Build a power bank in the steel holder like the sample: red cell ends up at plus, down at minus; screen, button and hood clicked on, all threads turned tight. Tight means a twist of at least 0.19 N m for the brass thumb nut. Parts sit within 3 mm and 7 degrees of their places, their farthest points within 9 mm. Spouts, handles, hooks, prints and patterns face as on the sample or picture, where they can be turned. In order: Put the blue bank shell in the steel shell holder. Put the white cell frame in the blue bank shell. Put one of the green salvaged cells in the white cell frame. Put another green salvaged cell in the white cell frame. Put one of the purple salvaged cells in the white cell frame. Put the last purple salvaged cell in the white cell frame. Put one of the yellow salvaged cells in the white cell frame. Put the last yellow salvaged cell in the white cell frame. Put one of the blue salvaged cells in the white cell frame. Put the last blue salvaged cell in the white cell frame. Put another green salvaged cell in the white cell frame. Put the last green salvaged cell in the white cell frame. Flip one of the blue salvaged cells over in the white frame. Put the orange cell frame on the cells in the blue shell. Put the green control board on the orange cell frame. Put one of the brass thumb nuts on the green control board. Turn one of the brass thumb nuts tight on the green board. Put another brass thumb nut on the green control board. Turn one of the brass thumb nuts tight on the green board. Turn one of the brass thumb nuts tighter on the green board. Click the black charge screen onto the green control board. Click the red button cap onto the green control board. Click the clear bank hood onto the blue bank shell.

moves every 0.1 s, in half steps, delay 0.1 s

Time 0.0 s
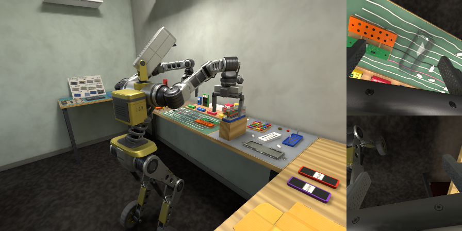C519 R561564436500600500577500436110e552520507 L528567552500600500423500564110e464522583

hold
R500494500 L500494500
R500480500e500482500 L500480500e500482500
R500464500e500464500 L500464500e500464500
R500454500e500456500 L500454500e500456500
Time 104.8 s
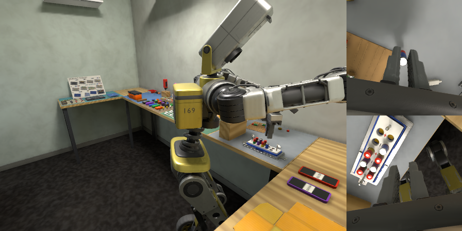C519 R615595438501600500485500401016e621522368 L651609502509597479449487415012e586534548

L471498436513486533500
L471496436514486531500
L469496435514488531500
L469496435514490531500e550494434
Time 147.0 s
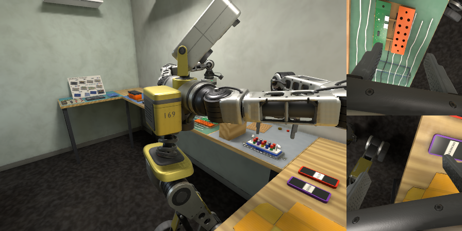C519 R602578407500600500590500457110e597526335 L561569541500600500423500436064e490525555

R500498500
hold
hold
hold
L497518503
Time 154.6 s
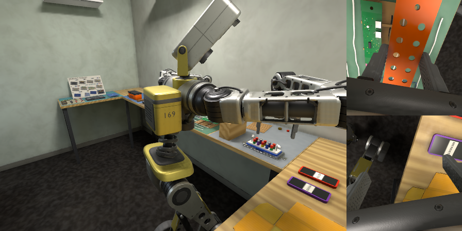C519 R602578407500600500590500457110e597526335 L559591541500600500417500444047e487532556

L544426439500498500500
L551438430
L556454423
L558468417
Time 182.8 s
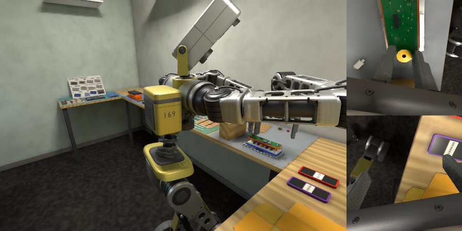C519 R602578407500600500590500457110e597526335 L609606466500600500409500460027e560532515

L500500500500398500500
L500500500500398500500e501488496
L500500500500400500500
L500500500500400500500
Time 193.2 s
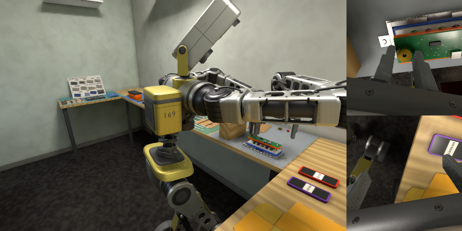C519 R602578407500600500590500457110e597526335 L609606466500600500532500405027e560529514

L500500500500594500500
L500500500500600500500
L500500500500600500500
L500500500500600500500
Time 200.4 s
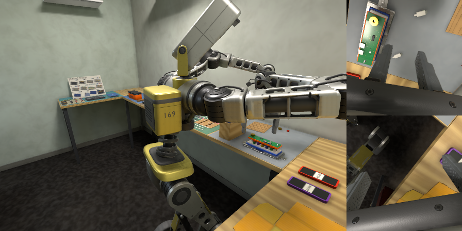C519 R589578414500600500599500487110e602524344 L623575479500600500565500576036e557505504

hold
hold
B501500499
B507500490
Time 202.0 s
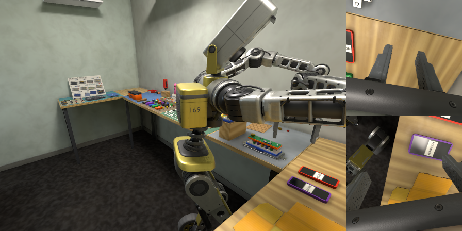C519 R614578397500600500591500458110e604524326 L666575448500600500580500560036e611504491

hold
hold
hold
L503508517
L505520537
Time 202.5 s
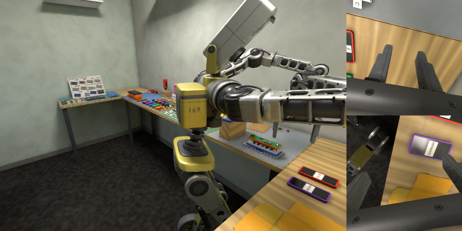C519 R614578397500600500591500458110e604524326 L666575448500600500580500560036e610504491

L510534561500498500500
L512544581
L515550592500498500500
L515552595
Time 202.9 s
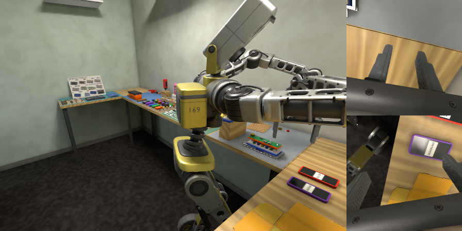C519 R614578397500600500591500458110e604524326 L668582460500600500579500561036e611507500

L515552595500498500500
L514552593e498540555
L515550595500498500500e497546554
L515550595e495554552
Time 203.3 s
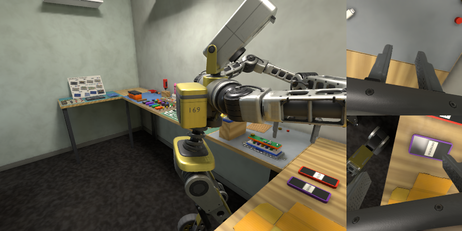C519 R614578397500600500591500458110e604524326 L672593481500600500579500562036e611514512

L515550592501498499500e496552544
L514552593501496499500e494552537
L515550592e496552527
L514550588e496552518
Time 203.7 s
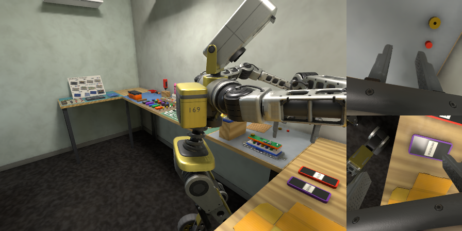C519 R614578397500600500591500458110e604524326 L675604502500600500578500563036e610525522

L510544561
L505536531
L504520510
hold
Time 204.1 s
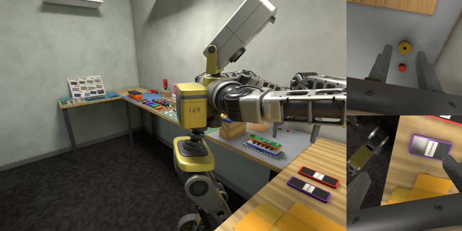C519 R614578397500600500591500458110e604524326 L677614516500600500577500563036e610535524

L501500499500498500500
hold
L499500499
hold
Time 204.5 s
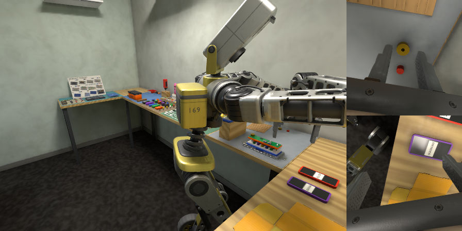C519 R614578397500600500591500458110e604524326 L678615516500600500577500564036e610536523

hold
hold
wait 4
L500510497
L501520496
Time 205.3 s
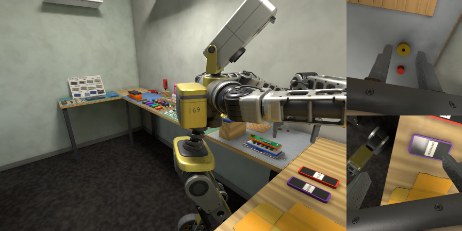C519 R614578397500600500591500458110e604524326 L678615516500600500577500564036e610536523

L501526496
L501524499
L500514500
hold
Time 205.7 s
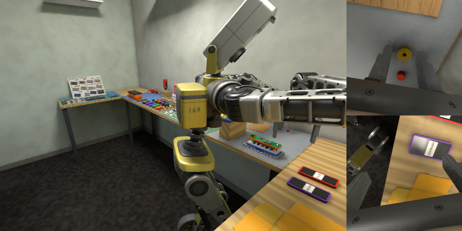C519 R614578397500600500591500458110e604524326 L678620515500600500577500564036e611539522

L500500500
L500500500500500500464
hold
hold
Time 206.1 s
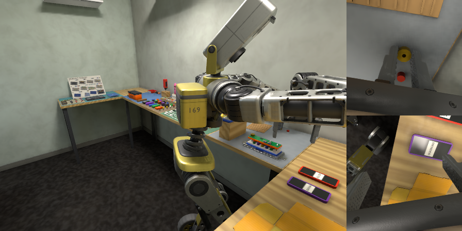C519 R614578397500600500591500458110e604524326 L678621515500600500577500564020e611539522

hold
L500498500
L500484500
L497466494500502500500
L482456470500512500500
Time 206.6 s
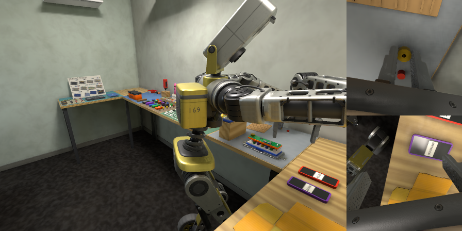C519 R614578397500600500591500458110e604524326 L678618515500600500577500564020e611538522

L465454445500524500500
L454464428500532500500
L447474418500534500500
L445480413500534500500
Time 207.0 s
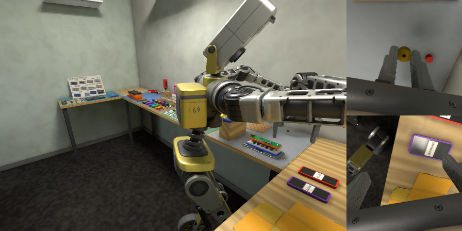C519 R614578397500600500591500458110e604524326 L669610502501600500588499548020e608528527

L445480413500536503500
L445480413500536503500
L445480413500536500500
L445480413500536500500
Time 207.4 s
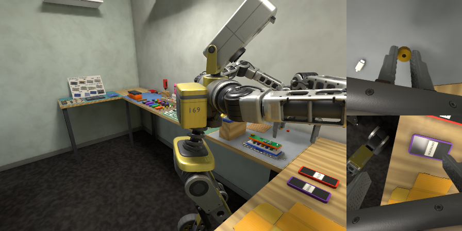C519 R614578397500600500591500458110e604524326 L657605484500600501597500523020e607520526

L445480413499536501500
L445480413499536501500
L447482415500536500500
L447480415500536500500e513478453
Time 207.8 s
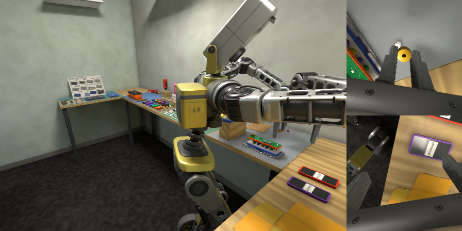C519 R614578397500600500591500458110e604524326 L645601465500600500600500495020e608516520

L447480415499534501500e512478449
L447480415499534501500
L448484422500532500500
L464498443500524500500
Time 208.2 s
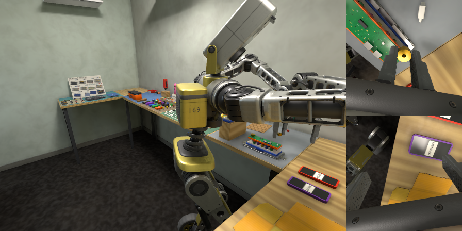C519 R614578397500600500591500458110e604524326 L633596446500600500595500469020e611511509

L480514469499514501500
L493514487
hold
hold
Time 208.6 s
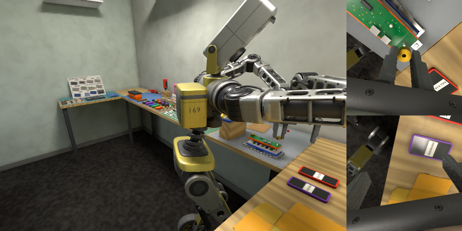C519 R614578397500600500591500458110e604524326 L628598440500600500592500460020e612512503

L501512501
L500524500
L499530499
L499528499
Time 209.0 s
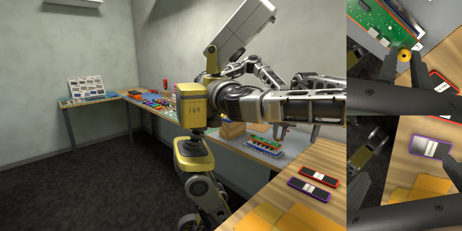C519 R614578397500600500591500458110e604524326 L628602440500600500592500461020e613513502

L500522500501500499500
L500516500501508499500
L500508500500544500500
L500502500500582500500
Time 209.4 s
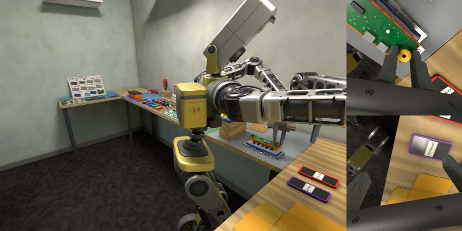C519 R614578397500600500591500458110e604524326 L628606440500600501589500455020e614516501

L500502500500600500500
L500502500500604500500
L500502500500604500500
L500502500500604500500
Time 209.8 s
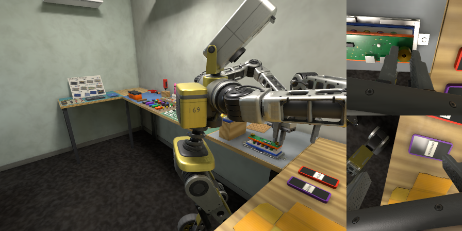C519 R614578397500600500591500458110e604524326 L628606440501600500535500406019e614519503

L500502500500604500500
L500502500500604500500e501508501
L500502500500606500500
L500502500500606500500
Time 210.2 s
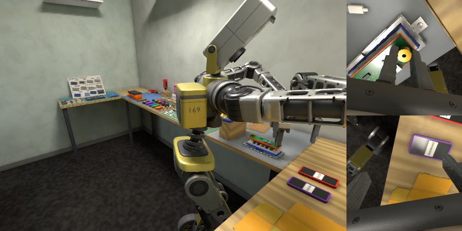C519 R614578397500600500591500458110e604524326 L628606440501600500459500409019e615521504

L499502501500604500500
L500502503500604500500
L500502503501604501500
L501502501503602500500e501504499
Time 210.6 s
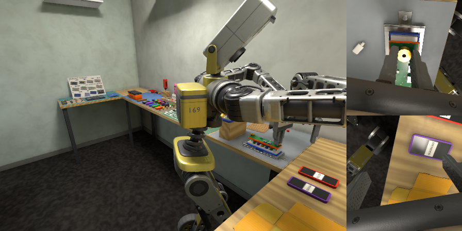C519 R614578397500600500591500458110e604524326 L628606440500600499406500465019e615524506

L500502500501602499500
L501502501500604500500
L501502501500604500500
L501502501500604500500
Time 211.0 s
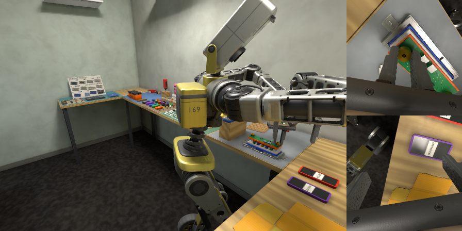C519 R614578397500600500591500458110e604524326 L628606440500600500409500541019e615525506

L500502500500604500500
L500502500500602500500e500502500
L500502500500602500500
L500502500500604500500
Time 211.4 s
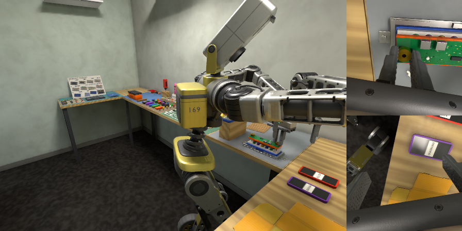C519 R614578397500600500591500458110e604524326 L628606440500600500464500593019e615527507

L500502500500604500500
L500502500500604500500
L500502500500602500500
L500502500500602500500
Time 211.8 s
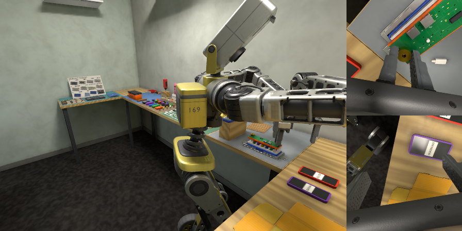C519 R614578397500600500591500458110e604524326 L628606440500600500541500591019e615528507

L500502500500604500500e500500500
L500502500500596500500
L500502500500560500500
L500502500500522500500
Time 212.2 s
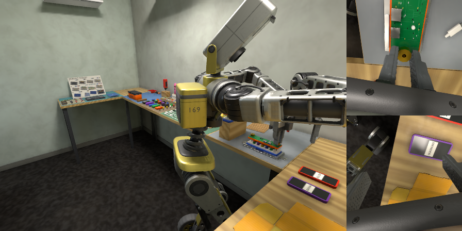C519 R614578397500600500591500458110e604524326 L628606440500600500590500543019e615529507

hold
hold
L500502500500452500510
L500502500500406500508
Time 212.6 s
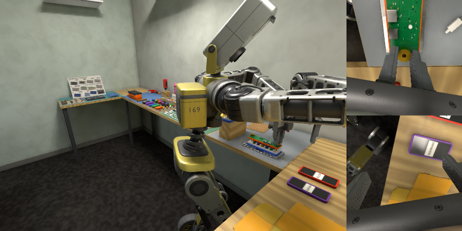C519 R614578397500600500591500458110e604524326 L628606440500600500591500542019e615529507

L500502500500390500500
L500500500500390500500e500490494
L500500500500390500500
L499498499500390500500
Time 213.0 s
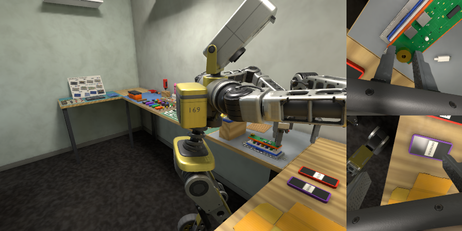C519 R614578397500600500591500458110e604524326 L628606440500600500531500595027e615528507

L499500499500390500500
L500500500500390500500
L501500501500390500500
L501500501500388500500e499486499
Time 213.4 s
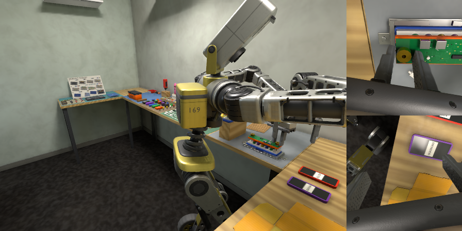C519 R614578397500600500591500458110e604524326 L628606440500600500450500587027e615527506

L500500500499388499500
L500500497499390499500
L500500500500390500500
L500500500500390500500
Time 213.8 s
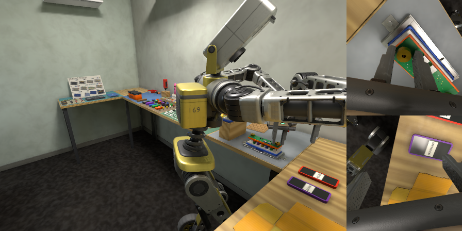C519 R614578397500600500591500458110e604524326 L628606440500600500402500521027e615525506

L500500500500390500500
L500500500500390500500e500490492
L501500499500390500500
L500500500500390500500
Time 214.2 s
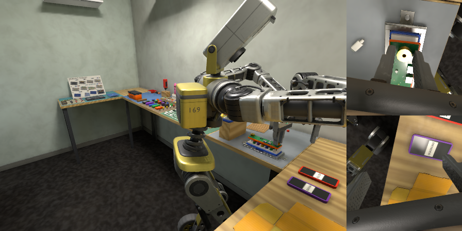C519 R614578397500600500591500458110e604524326 L628606440501600500419501442027e615524505

L499500501500390500500
L500500500500390500500e499484493
L500500500500390500500
L500500500500390500500
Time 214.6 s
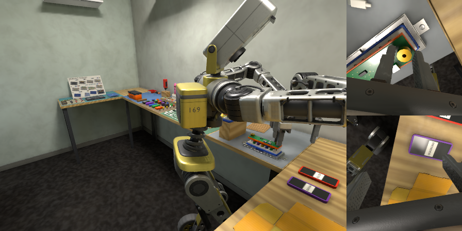C519 R614578397500600500591500458110e604524326 L628606440500600500489500401027e615521504

L500500500500390500500
L500498500500406500473
L500500500500480500500
L500502500500560500500
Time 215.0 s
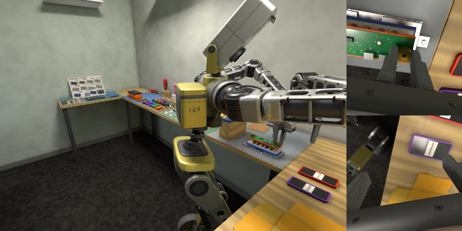C519 R614578397500600500591500458110e604524326 L628606440500600500555500417020e615519503

L500502500500598500500
L500502500500606500500
L500502500500606500500e500506503
L500500500500604500500
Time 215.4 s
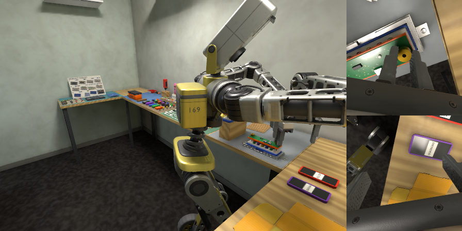C519 R614578397500600500591500458110e604524326 L628606440500600500487500401019e615521504

L500500500500604500500
L500502500500604500500
L500502500500604500500
L500500500500604500500
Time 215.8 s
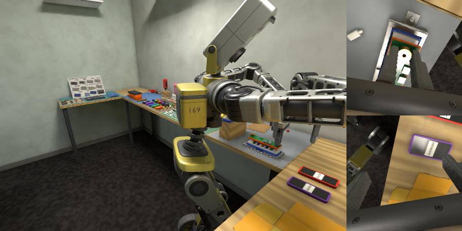C519 R614578397500600500591500458110e604524326 L628606440500600500421500439019e615523505

L500500500500604500500
L500502500500604500500e500502503
L500502500500604500500
L500500500500604500500
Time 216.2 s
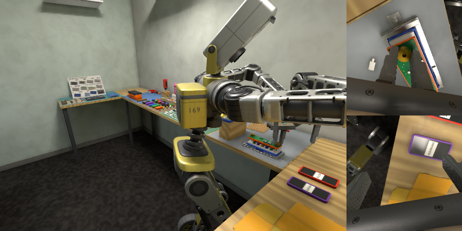C519 R614578397500600500591500458110e604524326 L628606440500600500401500513019e615525506

L500500500500604500500
L500502500500606500500
L500502500500606500500
L500500500500604500500e500500500
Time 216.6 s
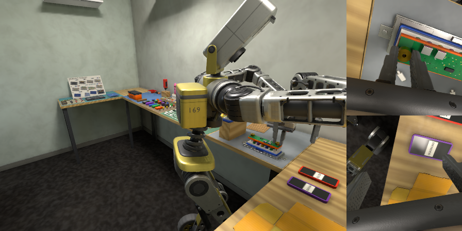C519 R614578397500600500591500458110e604524326 L628606440500600500440500580019e615527507

L500500500500604500500
L500502500500604500500
L500502500500604500500
L500500500500604500500
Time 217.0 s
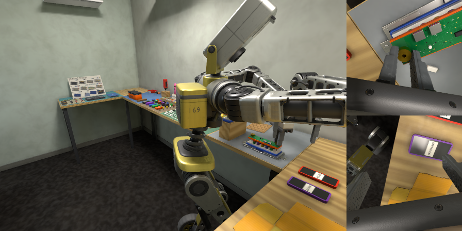C519 R614578397500600500591500458110e604524326 L628606440500600500514500599019e615528507

L500500500500604500500
L500502500500598500500
L500500500500560500500e500494497
L500500500500520500500
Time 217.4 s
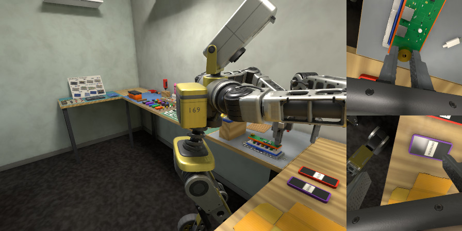C519 R614578397500600500591500458110e604524326 L628606440500600500577500564019e615530507

hold
hold
L500500500500454500510
L500500500500408500508
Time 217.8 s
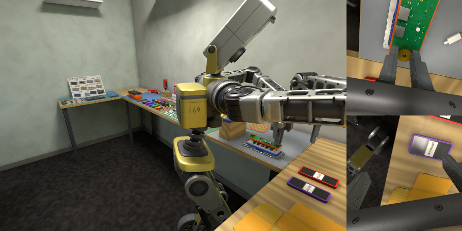C519 R614578397500600500591500458110e604524326 L628606440500600500576500565020e615528507

L500500500500392500500
L500500500500390500500
L500500500500390500500
L500500500500390500500
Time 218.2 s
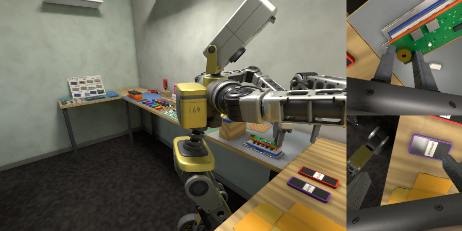C519 R614578397500600500591500458110e604524326 L628606440500600500505500600027e615528507

L500500500500390500500e500492497
L500500500500390500500
L500500500500390500500
L500500500500390500500
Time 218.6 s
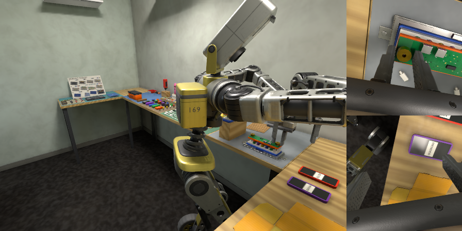C519 R614578397500600500591500458110e604524326 L628606440500600500429500571027e615527507

L500500500500390500500e500488492
L500500500500390500500
L500500500500390500500
L500500500500390500500
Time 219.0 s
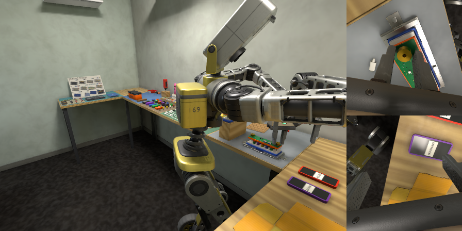C519 R614578397500600500591500458110e604524326 L628606440500600500400500495027e615525506

L500500500500390500500
L500500500500390500500
L500500500500390500500e499482490
L500500500500390500500
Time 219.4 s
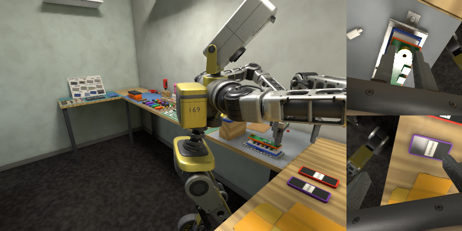C519 R614578397500600500591500458110e604524326 L628606440500600500437500423027e615524505

L500500500500390500500
L500500500500390500500
L500500500500390500500
L500500500500390500500
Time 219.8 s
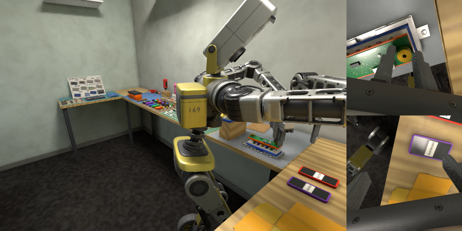C519 R614578397500600500591500458110e604524326 L628606440500600500515500401027e615521504

L500498500500390500500
L500500500500406500473
L500500500501482501500
L500500500500564500500
